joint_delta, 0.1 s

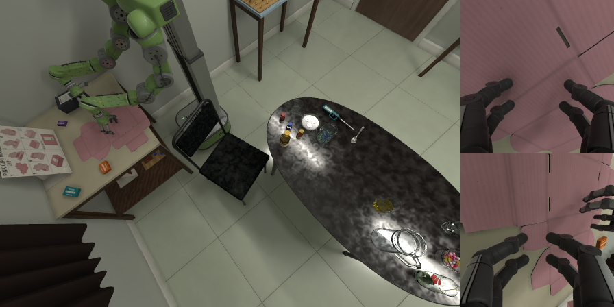R joints 16 36 14 53 90 -142 -41, 615 -209 69, -1 56 -83, -1 83 56, 26, tips 18 -21 147, 18 21 146, -18 21 146, -18 -21 146. L joints -20 11 38 60 42 -121 -68, 583 17 35, 18 -6 -98, 63 78 7, 74, tips 19 46 147, 18 -43 147, -18 -43 147, -18 43 147. Torso joints 657. Base. Camera 209 1085 1092, -12 -34 -93, -79 60 -13

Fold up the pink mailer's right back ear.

R499502492500491511489501t500500500i500500500m500500500r500500500 L505510498489526471423481t500490499i500521496m500521496r500479496 B500500500
